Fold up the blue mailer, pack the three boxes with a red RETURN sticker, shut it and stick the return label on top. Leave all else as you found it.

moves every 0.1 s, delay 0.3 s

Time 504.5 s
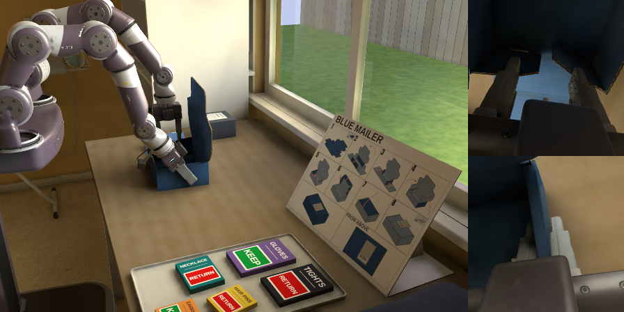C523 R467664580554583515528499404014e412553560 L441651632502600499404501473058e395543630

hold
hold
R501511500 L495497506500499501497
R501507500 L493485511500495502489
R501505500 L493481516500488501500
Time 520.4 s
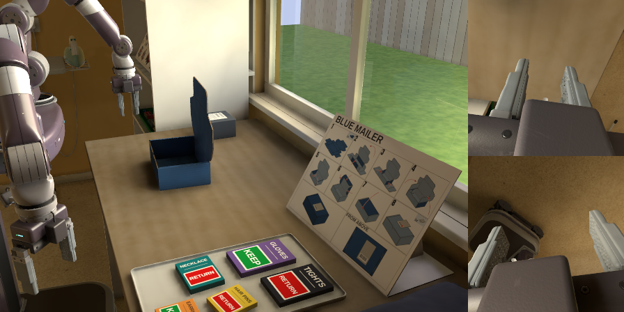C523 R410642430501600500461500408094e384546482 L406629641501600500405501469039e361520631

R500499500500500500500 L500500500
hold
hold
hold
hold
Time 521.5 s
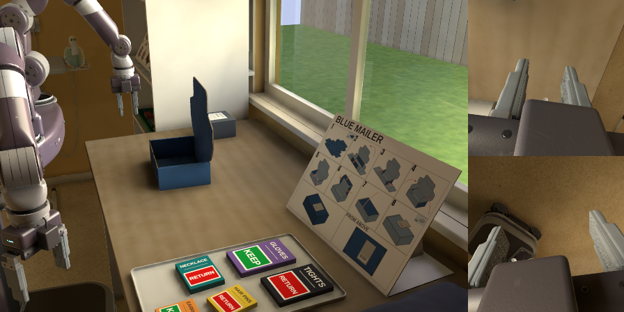C523 R409642429501600499460499408094e384545482 L406629641501600500404501471039e361520631

L500500500
B499498503
B497492511
B495483522
L499499499 B492475534
B490468544
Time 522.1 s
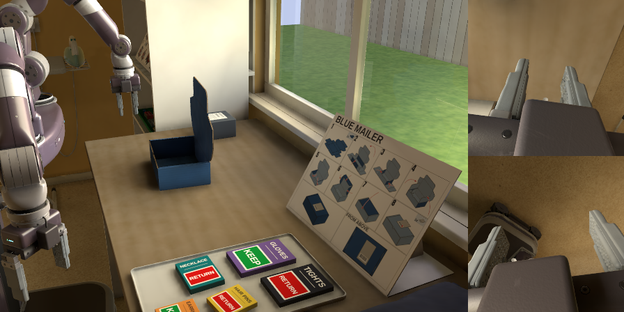C523 R410642430501600499460499408094e385545481 L406629641501600500405501470039e360520630

B488461553
B486454562
B485449569
B485446573
B484444577
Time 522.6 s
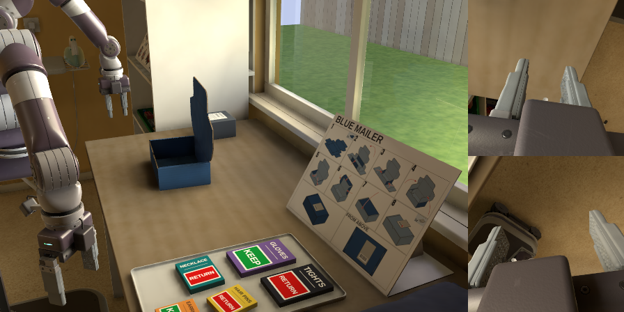C523 R432641426501600499475499403094e401545472 L394629634501600500410501455039e350520615

B484442579
B484442579
B484443578
B484445575
B485449569
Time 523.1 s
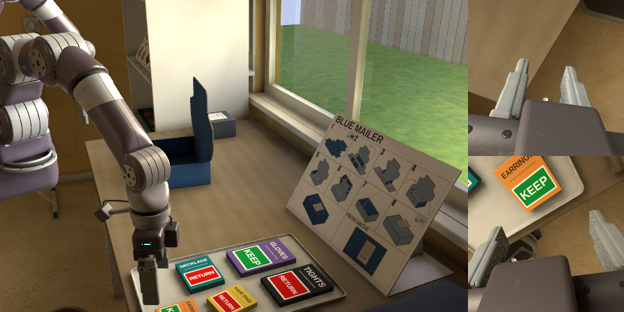C523 R471642429501600499503499400094e429545465 L377629618501600501427501432039e340520587

B486454563
B488459556
B490466547
B492474536
B494481526
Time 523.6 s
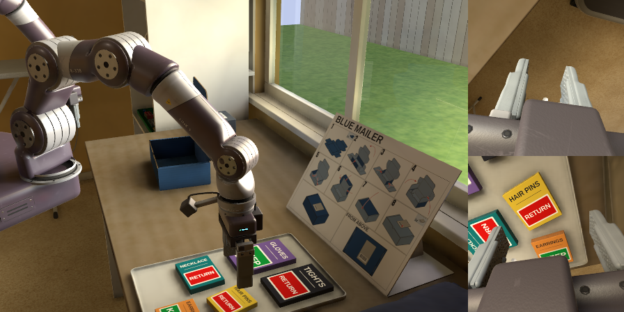C523 R503642439501600500527499404094e450545464 L366629601500600501445501417039e338520565

B496490514
hold
hold
hold
hold
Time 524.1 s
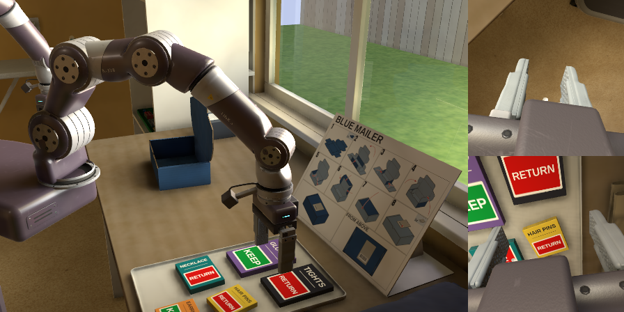C523 R519642448501600500539499408094e463545466 L363629591500600501456501410039e339520552

hold
hold
hold
hold
hold
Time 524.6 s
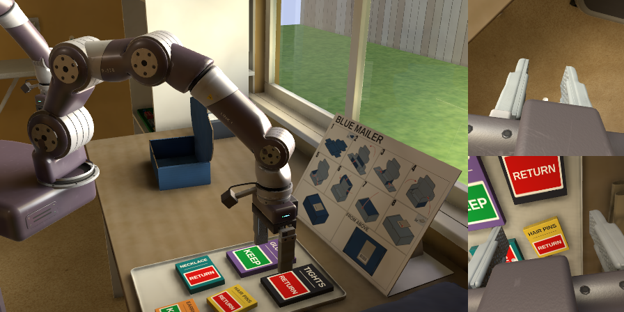C523 R518642448501600500539499408094e463545466 L363629592500600501456501410039e339520552

hold
R510512506
R521524513
R526530516500499501500
R526529516
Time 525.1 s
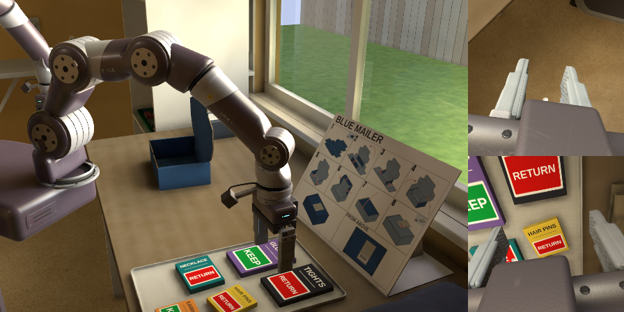C523 R519642448501600500539499408094e465547466 L363629592500600501456501410039e339520552

R520528512e521526504 Le500501500
R512525508
R506522505
R503518502
R500515500
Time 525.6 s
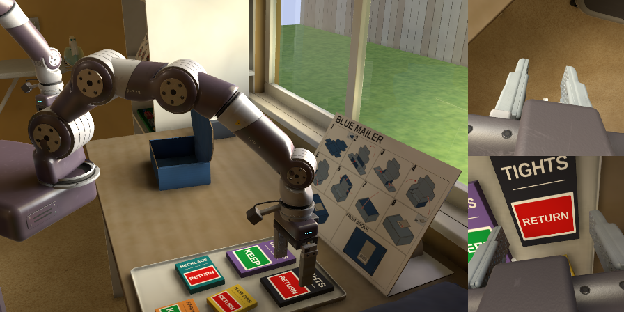C523 R531658456499600500540500408094e476562469 L363629592500600501456501410039e339520552

R500511500
R499506500
R499501500
hold
hold
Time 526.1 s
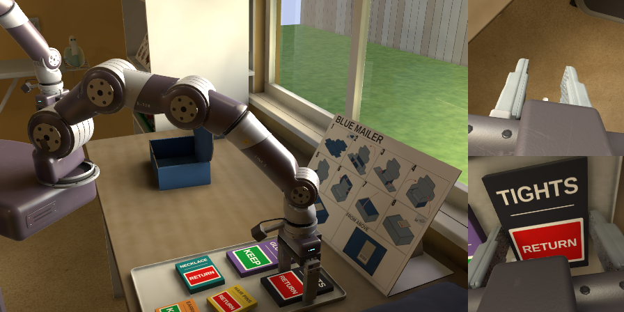C523 R532666457500600500540500408094e478568469 L363629592500600501456501410039e339520552

R499499500500500500497
hold
R499499500500500500497
hold
R499499500500500500497
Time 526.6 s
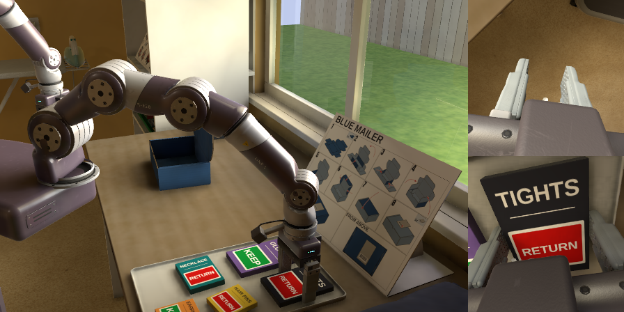C523 R532667457500600500540500408091e478568469 L363629592500600501456501410039e339520552

hold
R499499500500500500497
hold
R499496500
R497485502500498500500
R494471506500496500500
R487462517500490500500
R479462529500484500500
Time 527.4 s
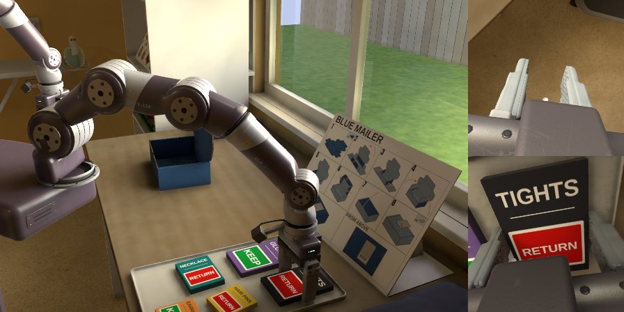C523 R532666457500600500540500408089e478568469 L363629592500600501456501410039e339520552

R473468539500482500500
R468477544501483501500
R464486549501484501500
R463492551500484501500
R462494552500485501500
